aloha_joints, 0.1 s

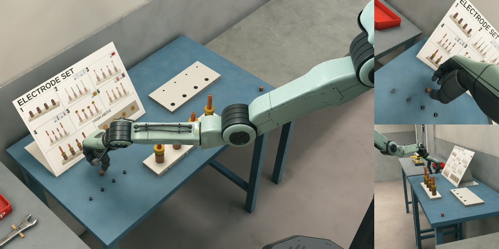R joints -37 46 42 -27 -62 49, 726 408 63, -1 0 -100, 100 -7 -1, 26, tips 19 34 149, 31 79 150, 8 79 150, -13 49 80. Torso joints 734. Base. Camera -164 1037 1402, 43 -52 -74, -77 -63 0
[-0.651, 0.799, 0.737, -0.469, -1.078, 0.848, 0.22, 0.019, 0.034, 0.149, 0.031, 0.079, 0.150, 0.008, 0.079, 0.150, -0.013, 0.049, 0.080, 0.734, 0.000, 0.000, 0.000]

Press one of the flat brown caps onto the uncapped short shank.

[-0.650, 0.795, 0.743, -0.469, -1.074, 0.849, 0.22, 0.019, 0.034, 0.149, 0.031, 0.079, 0.150, 0.008, 0.079, 0.150, -0.013, 0.049, 0.079, 0.734, 0.000, 0.000, 0.000]
